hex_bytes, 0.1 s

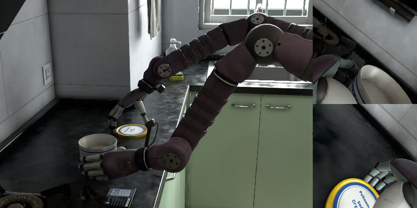R -96 598 1486, -2 100 -4, -97 -3 -25, 114, tips 15 -24 138, 21 105 140, 4 106 140, -12 105 136, -27 101 121. L -170 547 1154, -55 31 77, 81 0 58, 100, tips 15 19 139, 21 -97 141, 4 -96 141, -13 -94 137, -28 -93 121. Camera 611, 0 32 95, 100 1 0

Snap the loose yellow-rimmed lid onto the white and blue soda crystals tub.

80080080080080080020480081F80A80080C804800800800800800800803811802800800800800800800406800800800800800800800800800800800800800800800
